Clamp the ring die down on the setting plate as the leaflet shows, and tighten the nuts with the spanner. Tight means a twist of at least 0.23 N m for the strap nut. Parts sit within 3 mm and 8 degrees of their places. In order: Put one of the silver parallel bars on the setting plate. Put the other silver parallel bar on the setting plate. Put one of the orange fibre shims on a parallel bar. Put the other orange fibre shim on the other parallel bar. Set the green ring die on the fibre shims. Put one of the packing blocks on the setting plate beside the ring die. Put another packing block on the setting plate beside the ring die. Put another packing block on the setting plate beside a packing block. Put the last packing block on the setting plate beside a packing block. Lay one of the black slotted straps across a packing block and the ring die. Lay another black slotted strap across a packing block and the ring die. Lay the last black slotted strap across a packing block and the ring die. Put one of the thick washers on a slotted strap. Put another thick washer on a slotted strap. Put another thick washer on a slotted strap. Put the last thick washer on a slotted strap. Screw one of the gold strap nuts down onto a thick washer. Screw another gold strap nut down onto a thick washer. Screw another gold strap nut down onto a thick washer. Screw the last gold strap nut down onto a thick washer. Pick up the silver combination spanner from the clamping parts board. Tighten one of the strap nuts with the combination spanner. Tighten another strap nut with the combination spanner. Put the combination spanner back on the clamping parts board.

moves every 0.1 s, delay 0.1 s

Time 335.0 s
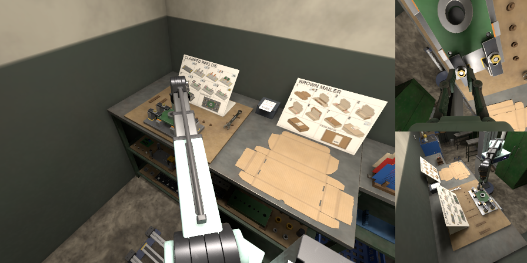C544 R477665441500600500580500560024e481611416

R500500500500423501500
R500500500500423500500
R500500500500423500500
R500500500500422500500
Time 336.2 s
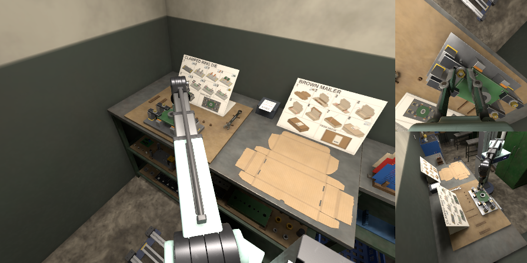C544 R477665441500600500401500485024e481611416

R500500500500422500500
R500500500500423500500
R500500500500423500500
R500500500500422500500
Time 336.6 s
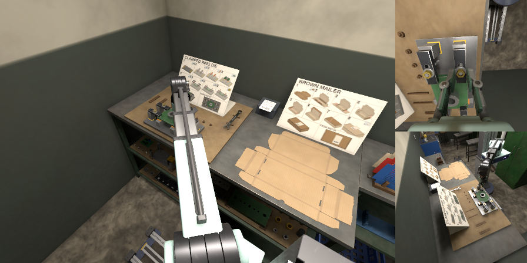C544 R477665441500600500450500414024e481611416

R500500500500422500500
R500500500500424500500
R500500500500433500500
R500500500500445500500
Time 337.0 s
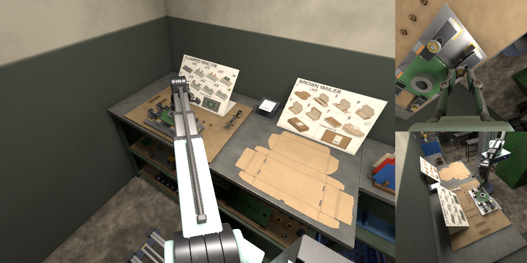C544 R477665441500600500535500406024e481611416

R500500500500461500500
R500500500500475500487
R500500500500487500500
hold
